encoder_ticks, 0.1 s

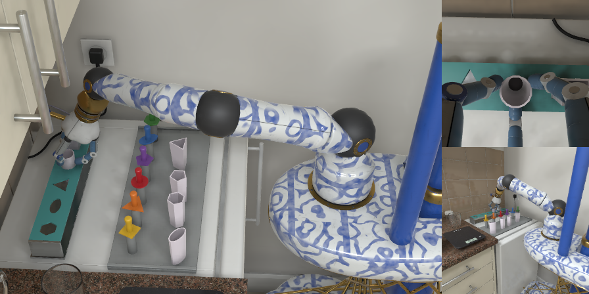R joints 152 -63 115 75 75 57 75, 729 -45 935, 43 1 -90, -43 -88 -22, 36, tips 0 -26 146, 23 13 146, -22 13 146. Torso joints 523. Base. Camera 278 1158 2091, 4 -74 -68, -100 -6 0
3776,1331,3358,2898,2897,2693,2900,36,0,-26,146,23,13,146,-22,13,146,523,0,0,2048

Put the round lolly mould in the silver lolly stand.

3777,1330,3358,2895,2897,2693,2902,38,0,-27,146,25,13,146,-23,13,146,523,0,0,2048
